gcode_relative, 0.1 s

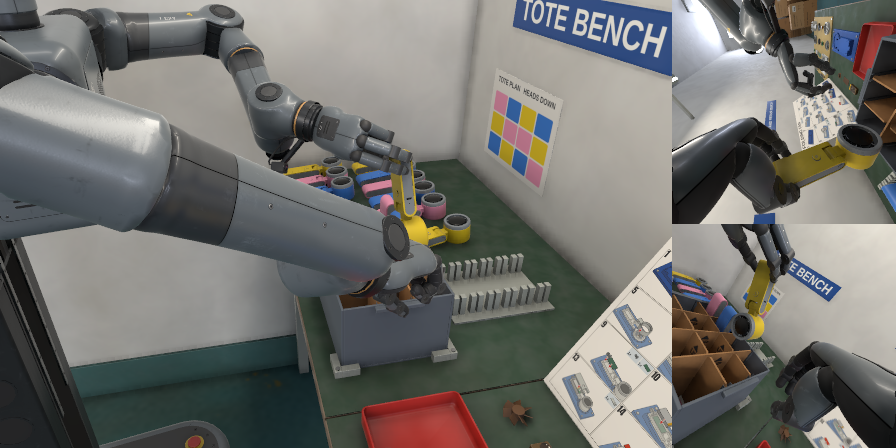R 489 -330 964, 33 11 -94, 89 29 35, 18, tips 17 29 123, 25 64 124, 6 64 124, -13 41 66. L 547 -145 1086, 90 -15 -41, 4 96 -27, 34, tips 16 -21 123, 26 -71 125, 6 -71 124, -13 -42 56. Base. Camera 206 -813 1403, 29 81 -50, 94 -34 -1

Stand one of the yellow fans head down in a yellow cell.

T1 G91 G1 X0.0 Y0.0 Z0.0 A0.0 B0.0 C0.0 S17.9
T2 G91 G1 X4.9 Y-6.7 Z-2.5 A4.0 B-0.2 C-1.6 S19.0
